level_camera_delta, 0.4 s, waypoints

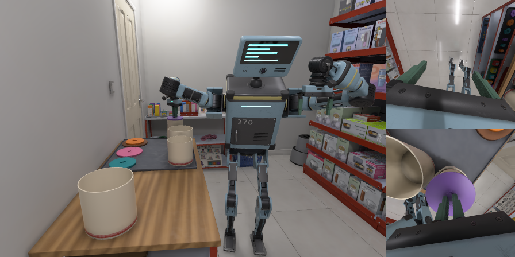R -135 302 1490, 0 100 2, -75 -1 66, 11. L 547 183 941, 0 100 0, -99 0 14, 110. Base. Camera 516, 0 26 97, 100 1 0

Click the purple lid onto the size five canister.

R501551501500499500489 L500500500500500500500 B500500500
